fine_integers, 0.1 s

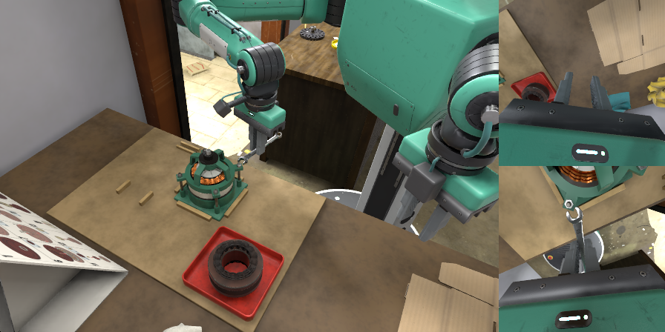R 445 -28 918, -1 -1 -100, 29 -96 1, 10. L 406 352 1061, -1 0 -100, 0 100 0, 30. Base. Camera 754 502 1446, -35 -63 -69, -89 46 2
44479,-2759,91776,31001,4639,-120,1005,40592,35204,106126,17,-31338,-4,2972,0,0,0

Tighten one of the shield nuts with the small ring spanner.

44910,-2569,91622,31031,4759,40,0,40596,35197,106125,16,-31338,-4,2972,12,2,0
